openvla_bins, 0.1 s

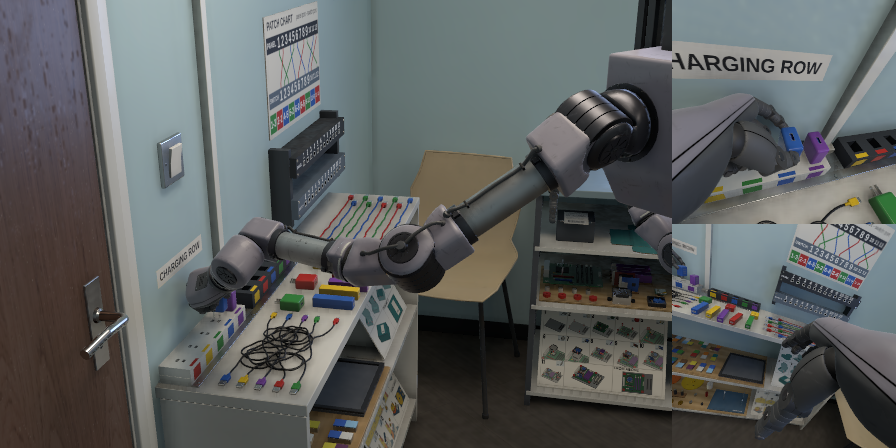R 458 -36 1936, -35 92 17, -84 -39 38, 96, tips 15 -12 123, 26 105 124, 5 106 125, -16 106 122, -40 102 103. L -232 145 1644, 22 46 86, 97 0 -24, 9, tips 21 -38 125, 24 -89 125, 5 -34 76, -11 -33 67, -26 -32 61. Base. Camera 785, -3 -94 -34

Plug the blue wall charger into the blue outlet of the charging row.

128 128 128 128 128 128 255 128 128 128 128 128 128 128 128 128 128 128 128 128 128 128 127 130 128 129 128 129 0 128 128 128 128 128 128 128 128 128 128 128 128 128 128 128 128 128 128
